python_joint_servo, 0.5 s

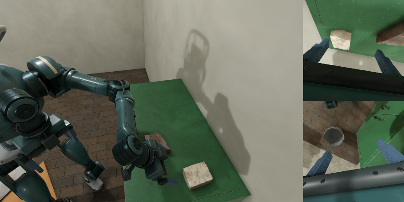R joints 115 11 -89 100 -65 91 -91, 351 30 181, 0 0 -100, 0 100 0, 110. L joints 84 22 -77 70 -137 100 -92, 644 225 94, 39 47 -79, -75 66 2, 110. Torso joints 371. Camera 726 -5 624, -40 61 -68, 83 55 0
right.servo_j([2.003, 0.197, -1.560, 1.751, -1.138, 1.588, -1.581])
right.gripper.move(0.110)
left.servo_j([1.462, 0.389, -1.335, 1.219, -2.396, 1.753, -1.606])
left.gripper.move(0.110)
torso.move(0.371)

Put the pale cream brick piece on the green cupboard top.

right.servo_j([2.007, 0.199, -1.555, 1.746, -1.131, 1.594, -1.585])
left.servo_j([1.525, 0.227, -1.448, 0.986, -2.417, 1.699, -1.556])
torso.move(0.368)
